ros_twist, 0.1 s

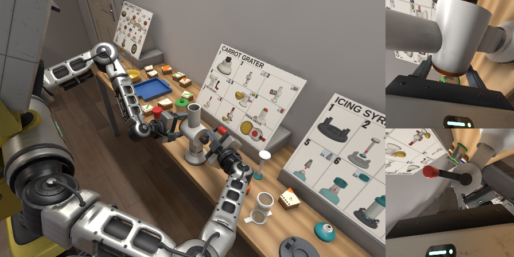R 527 -157 1028, 31 94 -11, -68 14 -72, 0. L 516 -22 985, 94 1 -34, -34 0 -94, 75. Base. Camera 132 -565 1558, 45 59 -67, 79 -61 0

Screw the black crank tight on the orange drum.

right_twist: {linear: {x: 0.017, y: 0.020, z: -0.008}, angular: {x: 0.01, y: -0.99, z: -0.11}}
right_gripper: {position: 0.000}
left_twist: {linear: {x: 0.000, y: 0.000, z: 0.000}, angular: {x: 0.00, y: 0.00, z: 0.00}}
left_gripper: {position: 0.066}
cmd_vel: {linear: {x: 0.000, y: 0.000}, angular: {z: 0.00}}
